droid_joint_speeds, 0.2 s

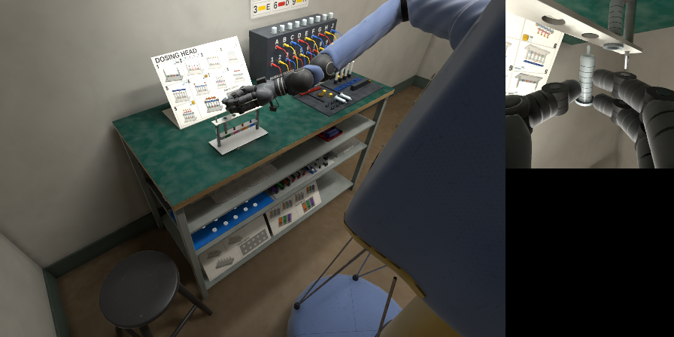R joints 87 47 -114 131 8 -44 -7, 728 29 984, 71 61 -35, -66 75 -2, 12, tips 0 -21 176, 15 12 178, -15 15 178. Torso joints 673. Base. Camera 26 554 1474, 54 -49 -68, -67 -74 -1

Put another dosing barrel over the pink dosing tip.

[-0.10, 0.02, -0.01, -0.01, 0.15, 0.02, -0.17, 1.00, 0.000, 0.000, 0.000, 0.000, 0.000, 0.000, 0.000, 0.000, 0.000, 0.000, 0.000, 0.000, 0.00]
